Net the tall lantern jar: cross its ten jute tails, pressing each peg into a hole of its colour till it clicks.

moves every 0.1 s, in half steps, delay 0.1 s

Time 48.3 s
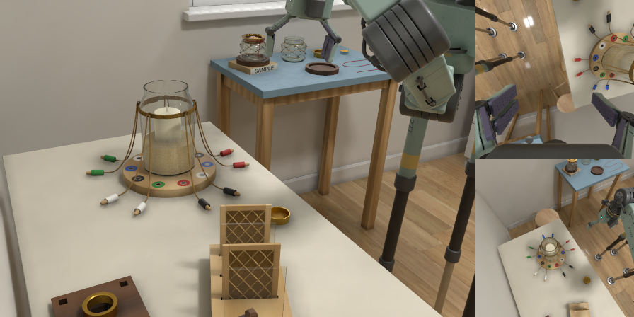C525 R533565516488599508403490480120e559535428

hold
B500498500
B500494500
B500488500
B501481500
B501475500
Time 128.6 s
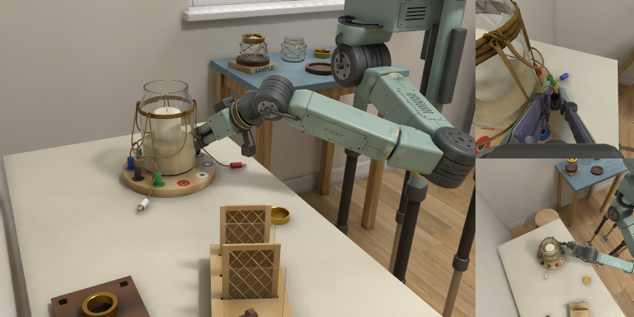C525 R479612511437559550563502577013e604601469

R502514499
R500512500
R500510500
R500510500
R500510500
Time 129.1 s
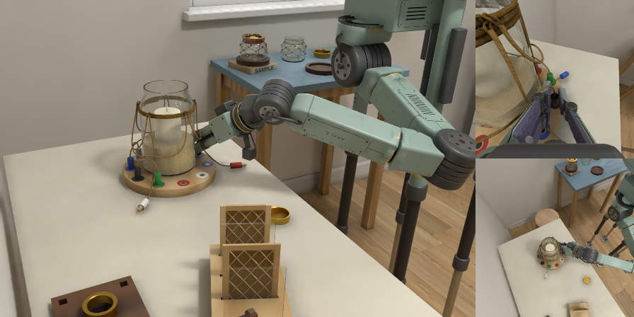C525 R479613511436558550563502578012e605602469

R500512500
hold
R500512500
R500510500
R500510500
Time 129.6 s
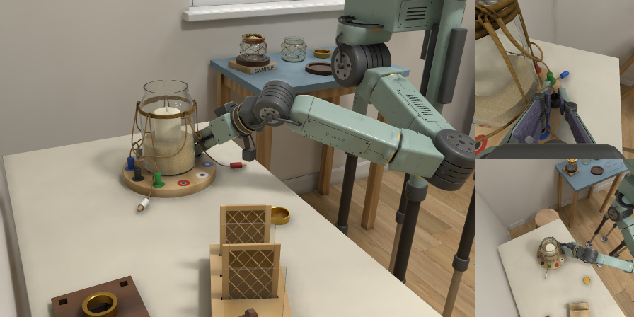C525 R479614511436558550563502578012e605602470

R500510500
R500510500
R500510500
R500510500
R500512500
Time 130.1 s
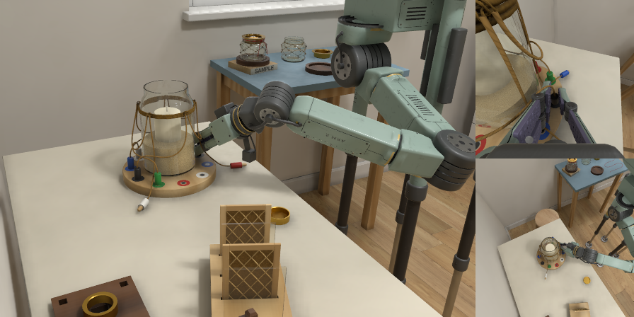C525 R479614511436558550563502578012e605603470

hold
hold
R500506500
R500502500499500498510
R500502500499500498505
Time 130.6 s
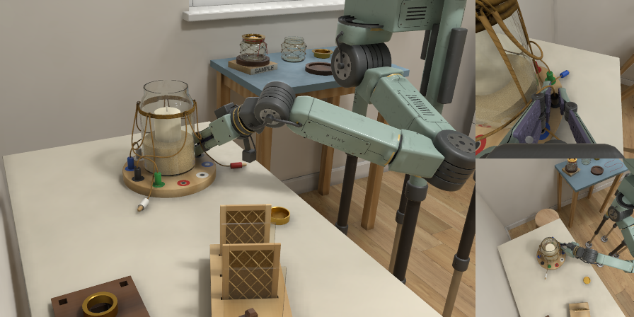C525 R479614511436558550563502578012e605603470

R500500500
hold
R502498499
R509492493
R519482485
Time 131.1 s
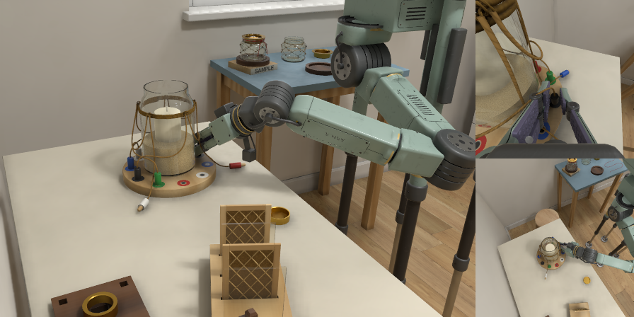C525 R479614511436559550563502578018e605602470

R532472475498500497500
R544466468495500494500
R569470474486500483500e539448505
R587474488477504470508e536416500
R571474500462518458500e486374478
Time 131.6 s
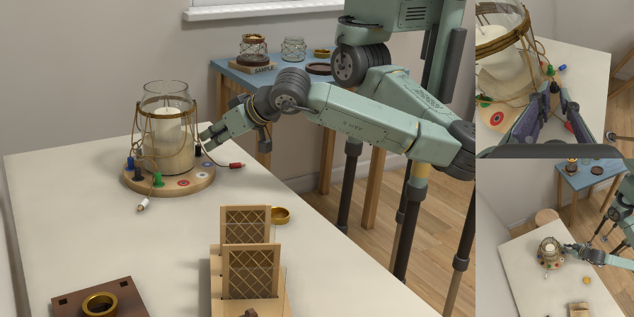C525 R492607505442568545563502578018e615590471

R538472506455536452500
R513468507451552454500
R505466509453562463500
R502470509460572475500
R499474506468578485500
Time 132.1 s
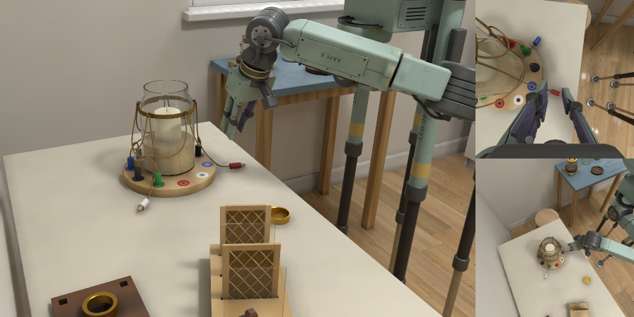C525 R500600506481594528586502552026e596563464

R500478503474584493500
R501480502480584498500
R501482502486584501500e465478504
R501484502487584503500e478470507
R501486502490586503500e489466509
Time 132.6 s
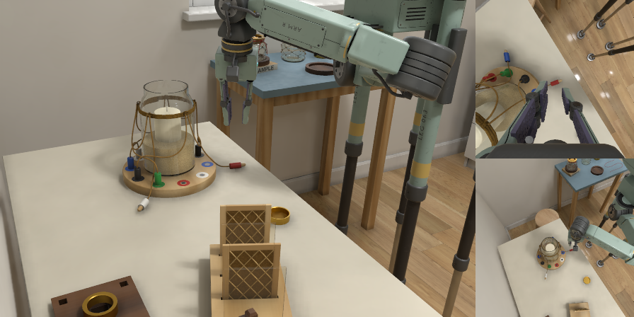C525 R500594507502600510596500473026e578552465

R501486502491586505500e488486504
R501488502494584505500e498486504
R501490502495586507500e500494503
R503490500497588505500e501498502
R503492500498588504500e507500499
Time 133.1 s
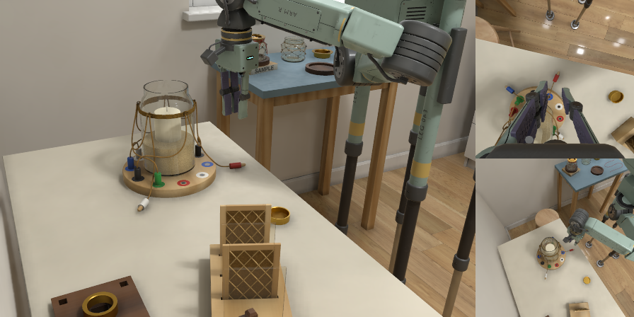C525 R500591507502600501557500418026e577549466

R502494499498586504500e508496501
R500496500500586503500e508496501
R500498500501586502500e506500501
R500500500500586500500e507498499
R500502500500588500500
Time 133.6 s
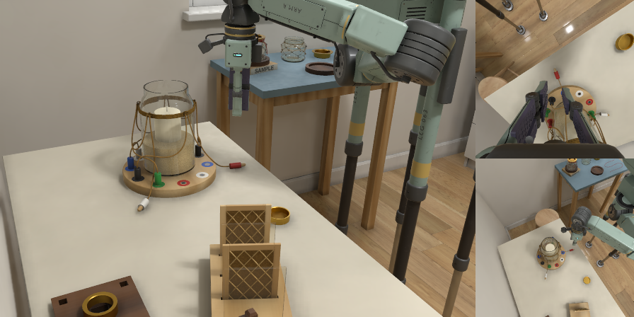C525 R501589507499600500483500401026e579549466

R499504498500586500500e500506497
R499508498500588500500e500508497
R499510498500586500500e506496501
R500512500500588500500e500508497
R499514498500586500500e503498500
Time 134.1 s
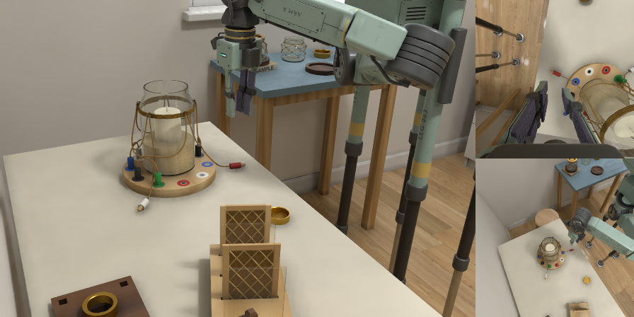C525 R501590507499600501419500442026e579550465

R499516498500586500500e498510497
R499518498500586500500e500508497
R497520500500588500500e498512497
R496520498500586500500e496516495
R498524497500586500500e500508497
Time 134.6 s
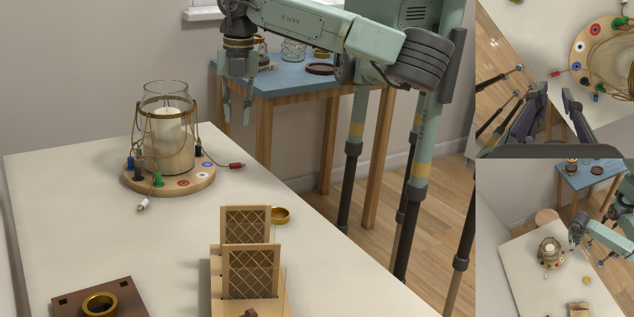C525 R500595507500600501401500516026e578552465

R498528497500586500500e501516494
R499538498500586500500e499524493
R496552498500586500500e498524494
R495556497498576501500e498526494
R496554498500564500500e498536491
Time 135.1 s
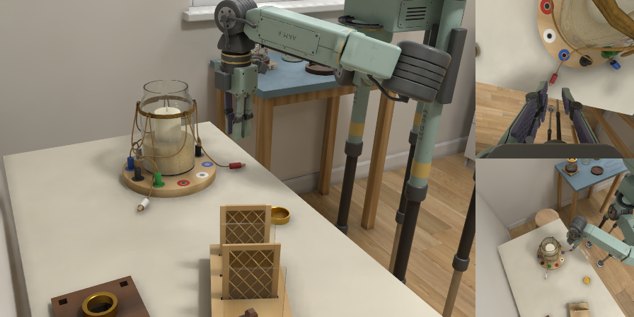C525 R499605506501600501446500584026e578558463

R497546500500548500500
R497534500500532500500
R497516500498518501500
hold
R500500500
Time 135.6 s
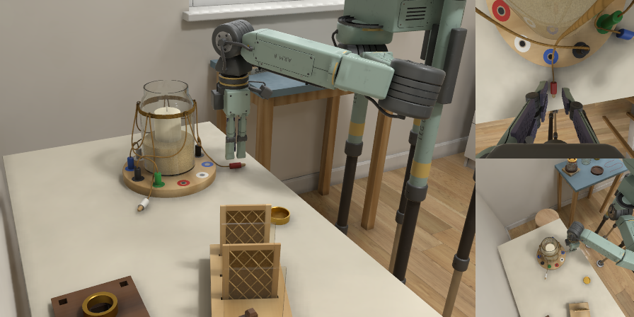C525 R499614506501600500476500597026e577564462

hold
hold
R495500497501498502500
R491502495
R491512495
R493524498500498500500
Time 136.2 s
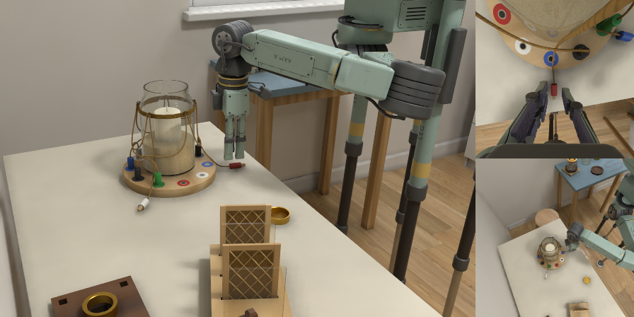C525 R497615505500600500475500597026e576565462

R496530498
R499530498
R500522500
R500514500
hold
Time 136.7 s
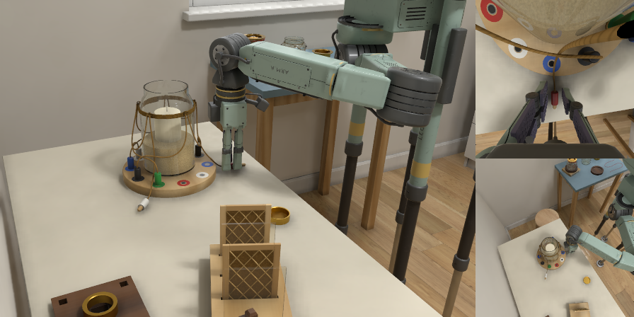C525 R497621505500600501474500597026e576567462

hold
R500500500500500500487
hold
hold
hold
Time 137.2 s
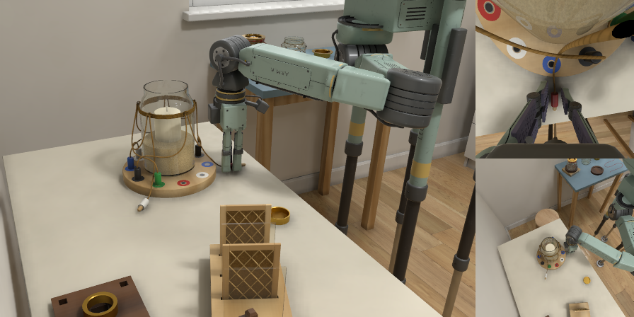C525 R497622505500600501474500597016e576568462

hold
R503494500
R508490504
R521490511503500488500
R535492518506500475500
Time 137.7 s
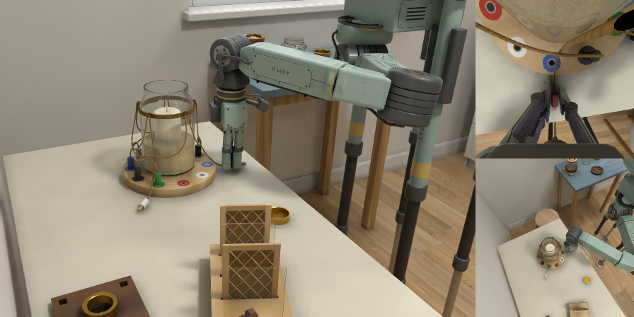C525 R497621505500600501474500597014e576567462

R540494525508500468500e474466505
R541494526508500468500e476450508
R532496518506500475500e481462508
R523498513505500481500
R515500509505500486500
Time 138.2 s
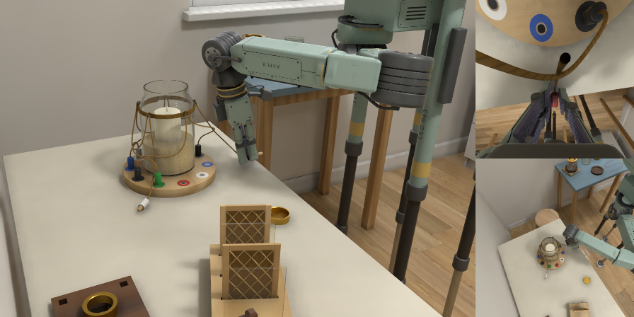C525 R507619511525597507474500597014e571559463

R511500507503500490500
R511500507502500493500
R509500505502500493500
hold
R501502502
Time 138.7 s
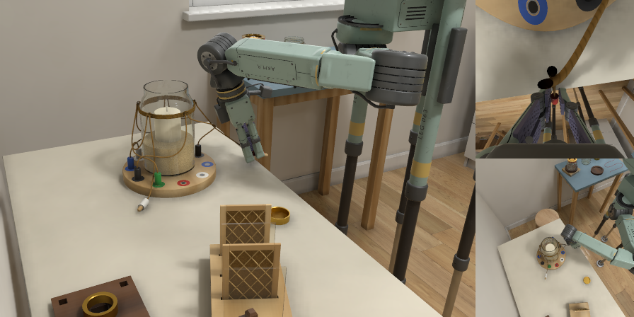C525 R510619512532594509474500597014e569559463

hold
hold
R494488482496498511493
R484476464493498526500
R474464441488494543500
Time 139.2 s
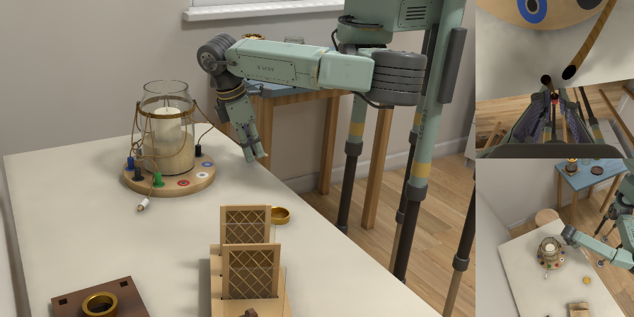C525 R509618511530595508474500597013e570559463

R465458423485492555500
R456456408481490566500
R448458404475490573500
R436466408472488575500
R429476419471486573500
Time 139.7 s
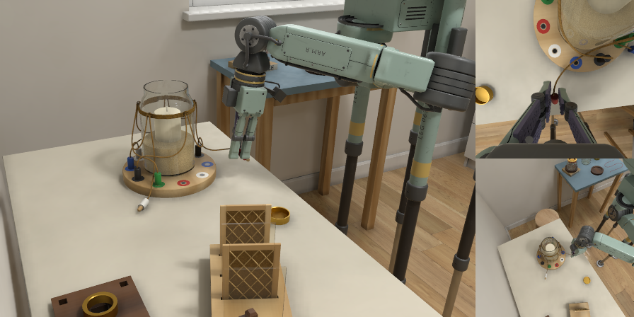C525 R498607489474596491466500594012e600565465

R428490437472486568500
R428502457474488558500
R435512485480490543500
R445520505487494528500
R461522512492496516500
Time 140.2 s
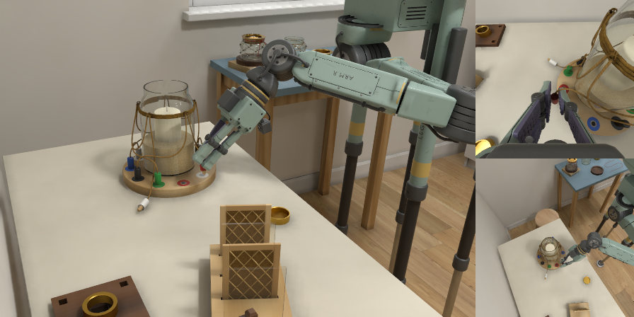C525 R481606477435569468456500590012e603580465

R475520514496498508500
R489512509498500504500
hold
hold
hold
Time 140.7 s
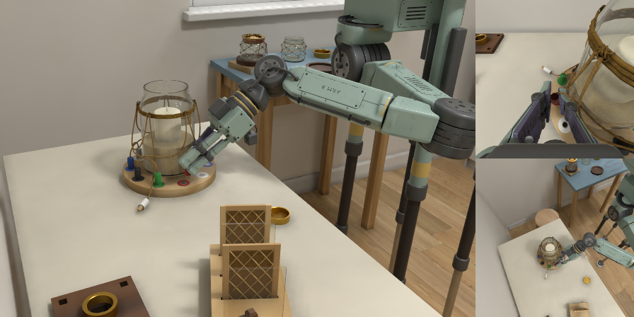C525 R476609479431563465455501589012e601583465

R493508501
R486512501499500498500
R484514500
R488512497
R496510498
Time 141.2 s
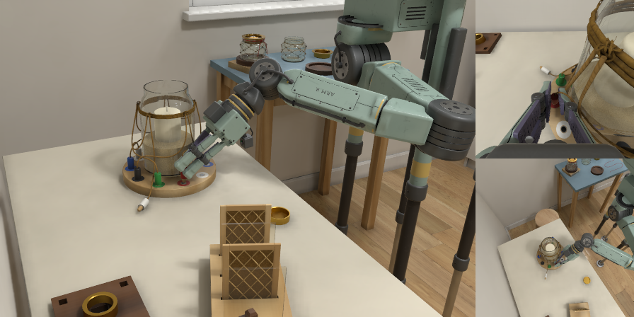C525 R474612479432564465455501589012e598584464

R503510500
R504514502500510500500
R503516500500522500500
R501514502502530499500
R501512502500526497500
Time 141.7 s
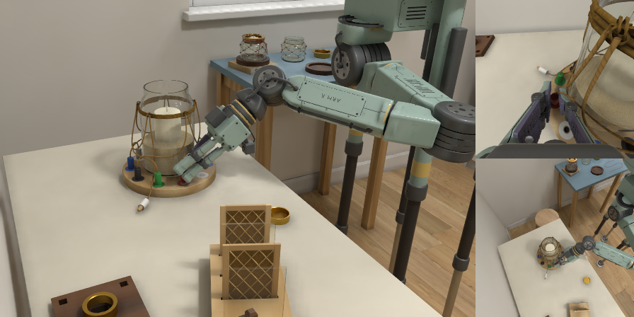C525 R474613478427562471464501593012e602585465

R501512502500506497500
R501514502500484497500
R500514503502472496500
R500514503503476498500e463516491
R500516503503494498500
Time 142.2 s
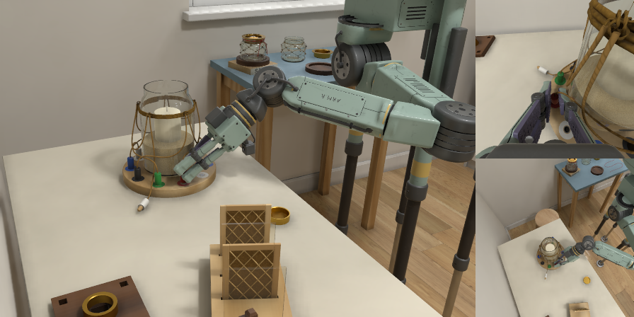C525 R474614479430562466458502591012e600586465

R500516500503516498500
R500516500503528495500
R500514500502526496500
R501514502500504497500
R501514502502484499500
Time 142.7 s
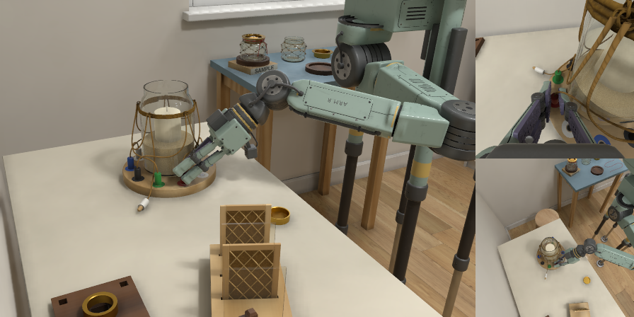C525 R474614478426562476471502596012e605585466

R500516503502474496500
R500514503503474498500
R500514503503482498500
R501514502503492498500
hold
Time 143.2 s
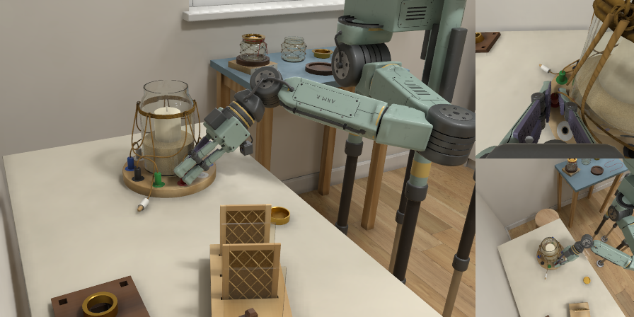C525 R474615478431562464455502589012e599587464

hold
R501508502
R501502502502500496510
R501502502502500496505
R501500502502500499500
hold
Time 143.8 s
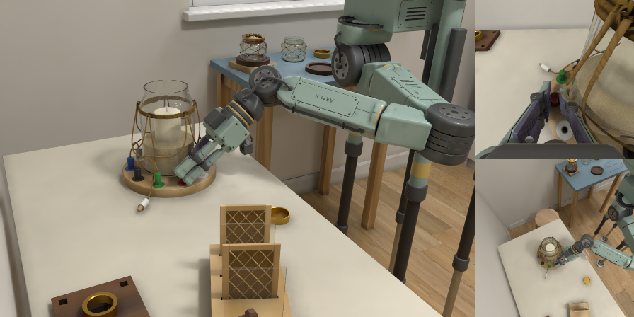C525 R474615479431563464455502589017e598586464

R501498502
R513490507
R530480512500500497500
R551472516505500491500e532472508
R562474518509500483500e537462509
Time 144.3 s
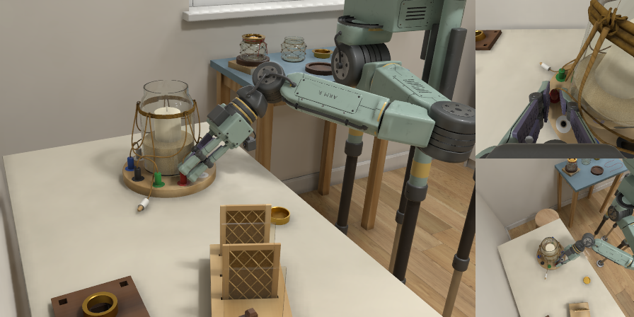C525 R478612481432564465455502589018e602583465

R569482504514500476500e543456512
R568488495518498471508
R564488516523490462500
R555482554527482453500
R537486593528468455500
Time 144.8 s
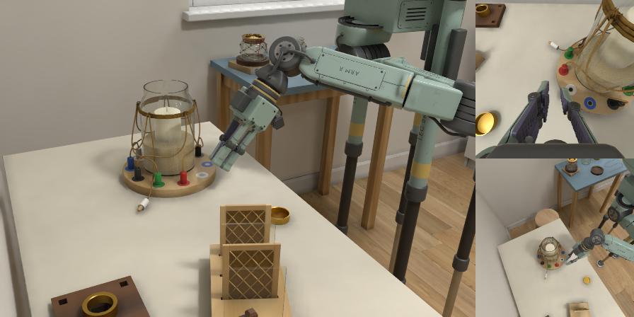C525 R494608483449581473452500588023e608572467

R516492612527454463500
R494498616525440473500
R476502613522428480500
R458508599519426485500
R444510587517424489500
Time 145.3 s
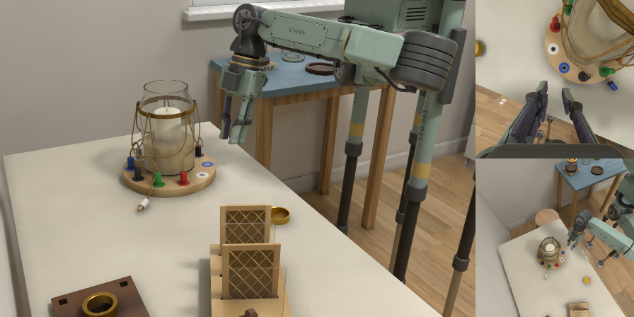C525 R496606509485597481419499559026e576551465

R428512577519426492500
R415516567522428496500
R412524543523438500500
R418530518520454502500
R437528501515468503500
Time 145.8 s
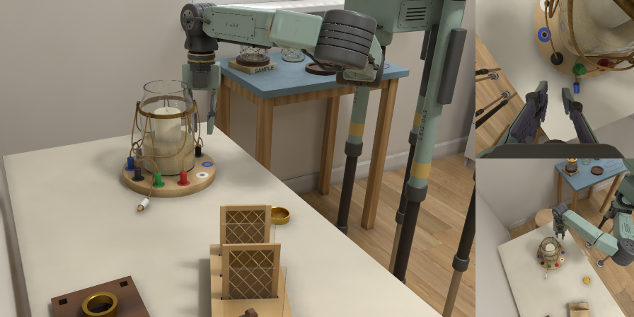C525 R476611528501600495400501495026e543547473

R457522493510480503500
R479512493505490503500
hold
hold
hold
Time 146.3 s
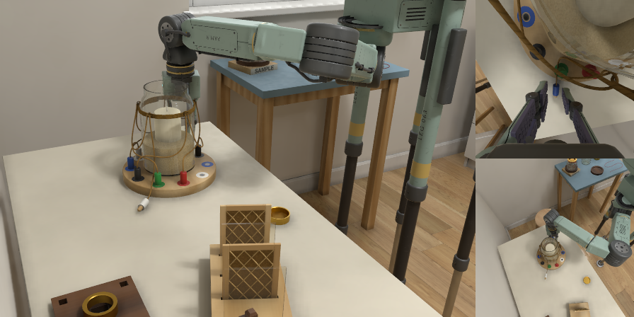C525 R468614527500600502402500482026e541551473

hold
R498512501500502500500
R497524502497502500500
R497530502497502500500
R497528502
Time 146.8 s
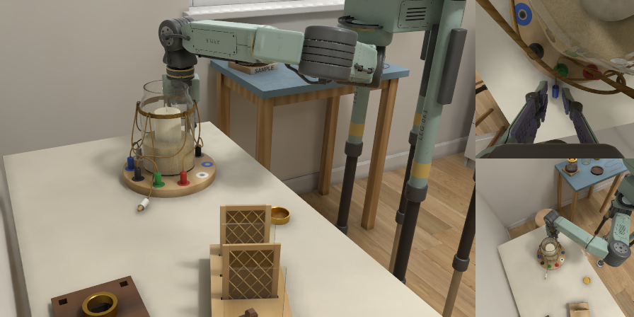C525 R468617527500600500402500483026e540551473

R499522498
R500516497
hold
hold
R499500498500500500487
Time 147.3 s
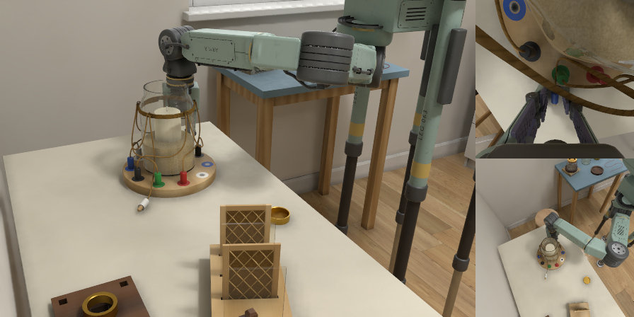C525 R467622527500600500401500483026e539554473

hold
R500500500
hold
hold
hold
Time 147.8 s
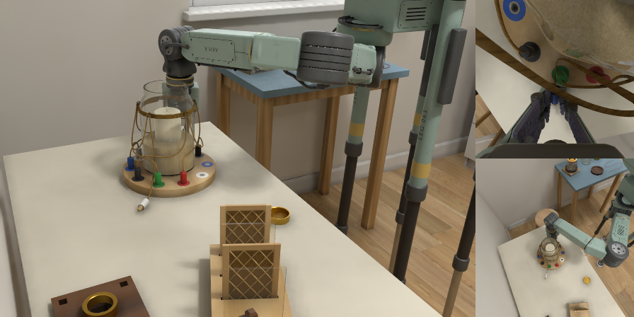C525 R467622527500600500401500483014e539554473

hold
R502500509
R502500516
R502500519
R502500516
R501500512
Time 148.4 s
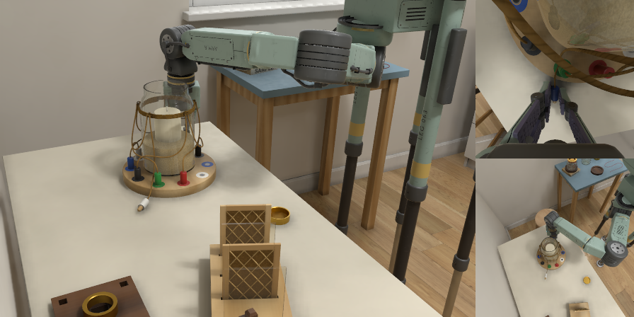C525 R468622530500600500401500483014e538553473

R499500506500500500505
hold
R500500500
hold
R502500499
R501500492
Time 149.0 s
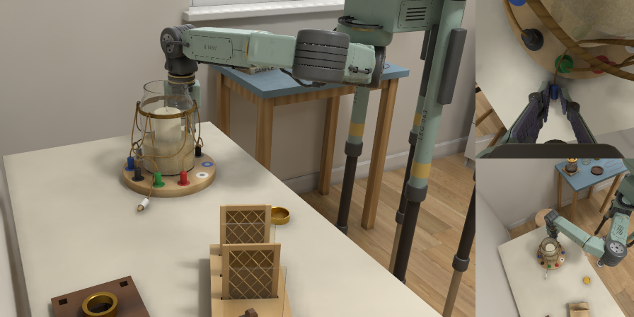C525 R468622531500600500401500483019e537553474

R502500486
R501500489
hold
hold
R500500500500500500494
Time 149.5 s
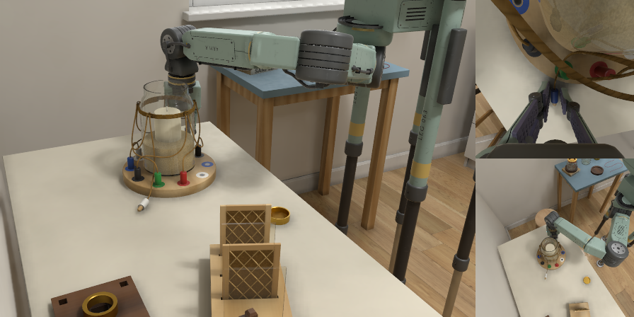C525 R468622529500600500401500483019e539553473

hold
hold
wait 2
R501494502
R499490508503500500500
R481488528514500502500
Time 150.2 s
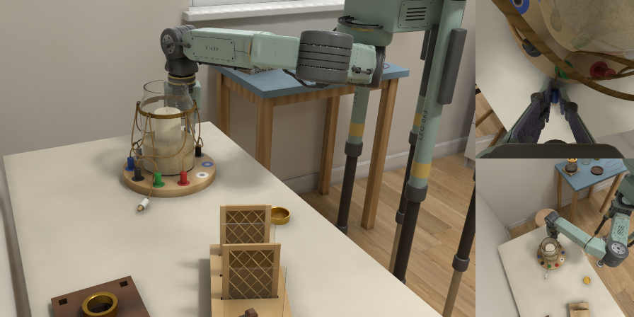C525 R468621529500600500401500483014e539553473

R463490547527500505500
R453494554535500506500
R455496553535500506500
R467498539527500505500
R480498526517500505500
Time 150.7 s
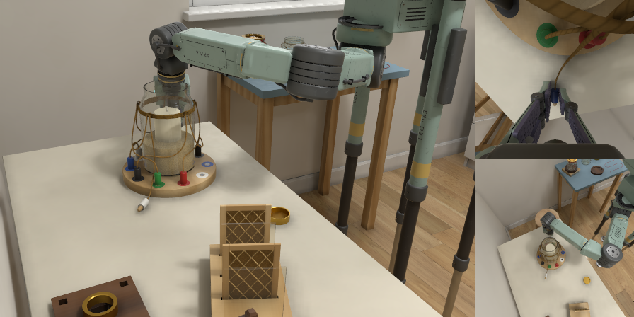C525 R459619541496597525401500483014e534563473

R487498515510500503500
R491500512507500502500
R490500510507500502500
R493500508507500502500
R497500505
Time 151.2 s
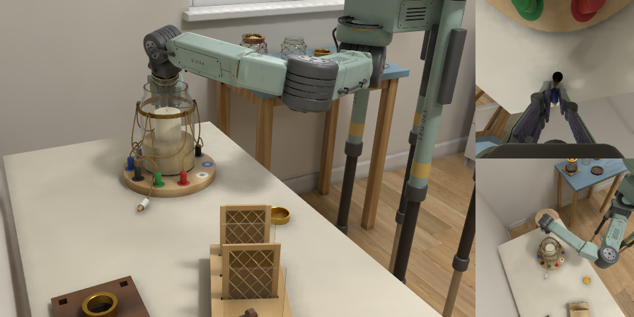C525 R456619545494595532401500483014e533566473

hold
hold
hold
hold
R500500503
R498500507
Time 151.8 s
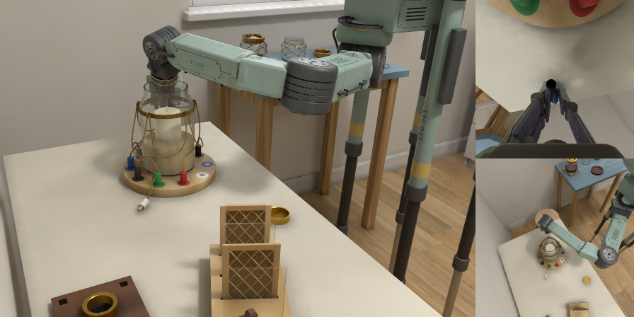C525 R455619545494594534401499483014e533567473

R498500507
R498502507
R499502508
R499500508
R499500506
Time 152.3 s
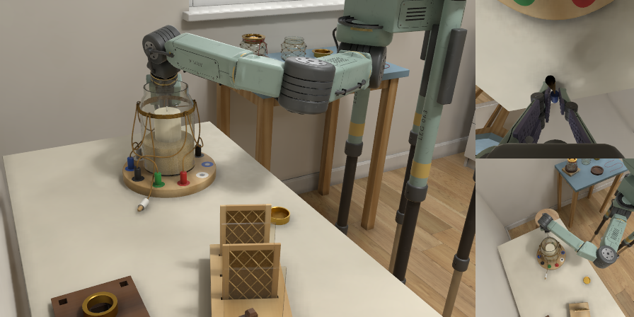C525 R455619547494594534401500483014e532567473

hold
hold
R515490490490500497493
R534478479479500496500
R556464464465500494500
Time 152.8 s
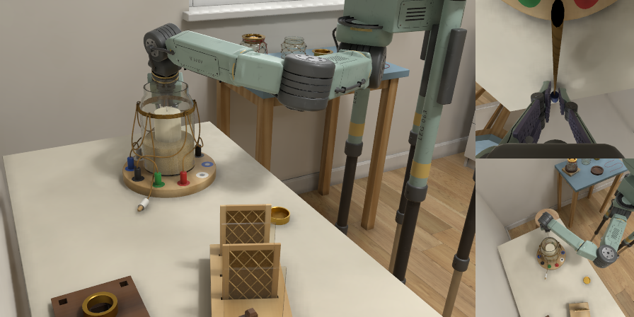C525 R458617546495596527401500483013e533562474

R573460453454500493500
R588458437443502489500e525408516
R595460423433502486500e521426517
R593468407428500485500e520428520
R580480397429500487500e518434524
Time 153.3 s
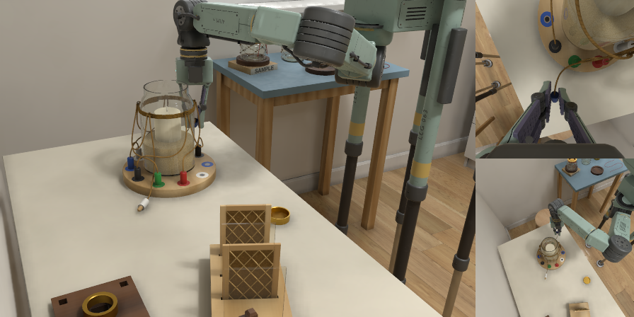C525 R480607528503597476401499484013e540541477

R557492397437500488500e507470512
R534502400443500489500e497492505
R507514421458500492500
R488520443473500495500
R482520464486500498500
